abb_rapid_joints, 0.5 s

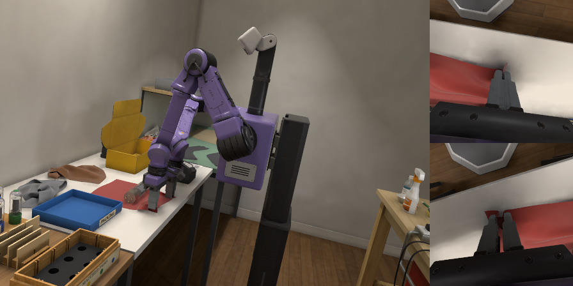R joints 104 6 62 112 74 71 -92, 326 42 13, 1 0 -100, 9 100 0, 12. L joints 149 -10 7 138 30 -13 -13, 334 202 25, 0 0 -100, 3 100 0, 2. Torso joints 710. Base. Camera -79 1309 554, 19 -96 -22, -96 -23 17
T_ROB_R: MoveAbsJ [104.4,5.9,62.0,112.2,74.3,71.1,-92.4], vmax, fine, tool0;
T_ROB_R: g_MoveTo 11.8;
T_ROB_L: MoveAbsJ [149.3,-10.3,7.0,137.7,30.0,-13.4,-13.0], vmax, fine, tool0;
T_ROB_L: g_MoveTo 1.9;
Set_torso [710.3];
Set_base [0.0,0.0,0.0];

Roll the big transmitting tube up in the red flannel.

T_ROB_R: MoveAbsJ [104.2,5.7,61.8,112.0,74.2,70.9,-92.3], vmax, fine, tool0;
T_ROB_R: g_MoveTo 3.2;
T_ROB_L: MoveAbsJ [149.4,-10.5,7.2,137.7,30.2,-13.5,-12.7], vmax, fine, tool0;
T_ROB_L: g_MoveTo 2.6;
